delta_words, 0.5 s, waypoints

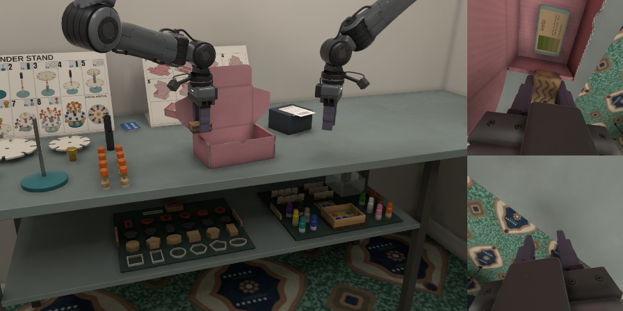R 284 400 1238, 0 100 0, 35 0 93, 40. L -92 405 1224, 0 100 0, 41 0 -91, 39. Base. Camera 522, 0 38 93, 100 -1 0

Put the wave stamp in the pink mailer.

R away 1 L right 124 down 9 away 48 tipaway 0 close 4 B500500500
